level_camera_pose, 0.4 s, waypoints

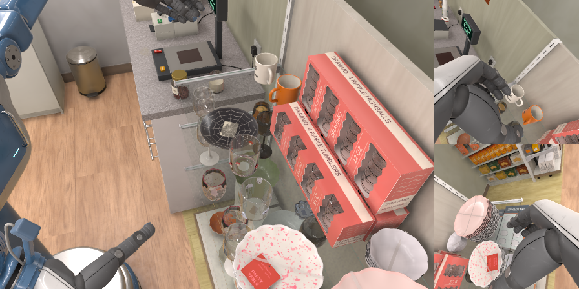R -95 587 225, 70 45 56, 40 40 -83, 136, tips 21 -15 175, 30 148 177, 6 149 178, -18 150 173, -40 147 146. L -72 517 1000, 80 53 -27, -14 -27 -95, 69, tips 22 -21 177, 30 -111 178, 6 -112 178, -18 -111 173, -39 -116 155. Camera 874, -1 75 67, 100 1 0
R476647306570545556540540417136t500500500i500500500m500500500r500500500l500500500 L482629500580553473486473405069t500500500i500500500m500500500r500500500l500500500

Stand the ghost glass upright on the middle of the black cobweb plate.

L488639506573557462479465409063t500495500i500502499m500503500r500502500l500504500
